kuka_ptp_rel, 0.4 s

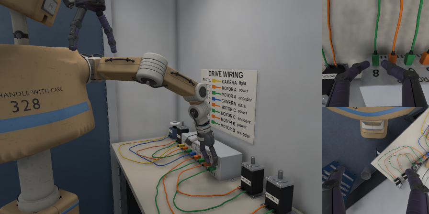R joints 153 -18 -127 52 69 105 -148, 266 40 1380, 5 0 -100, 0 100 0, 126, tips 0 -74 146, 0 74 147. L joints 93 -11 120 79 48 3 158, 470 450 925, 16 18 -97, -74 67 0, 23, tips 0 20 146, 0 -20 146. Torso joints 602. Base. Camera 701 -428 1329, -46 87 -18, 89 46 -2

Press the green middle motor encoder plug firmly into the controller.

R: PTP_REL {A1 0.00, A2 0.07, A3 -0.06, A4 0.06, A5 0.10, A6 -0.03, A7 0.03}
L: PTP_REL {A1 -2.30, A2 1.04, A3 1.01, A4 -2.74, A5 -1.84, A6 -0.49, A7 1.29}
L: GRIP(9.8)
L: SET_thumb({thumb_x 0.0, thumb_y -8.0, thumb_z 0.2})
L: SET_index({index_x 0.0, index_y 6.5, index_z 0.1})
